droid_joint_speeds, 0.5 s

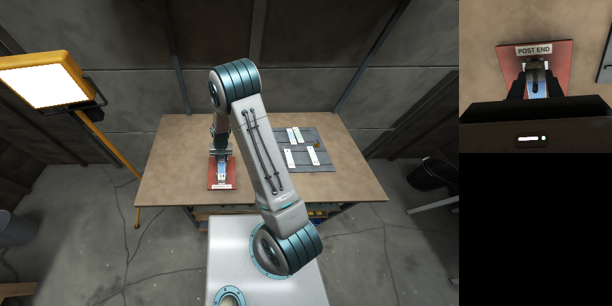R joints -27 45 -5 113 11 23 13, 489 177 58, 0 1 -100, 0 -100 -1, 35. Torso joints 553. Base. Camera -4 148 795, 59 -2 -81, -3 -100 0

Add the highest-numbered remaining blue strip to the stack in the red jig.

[-0.01, 0.00, -0.01, 0.00, 0.00, 0.00, 0.01, 0.54, 0.000, 0.000, 0.000, 0.000]
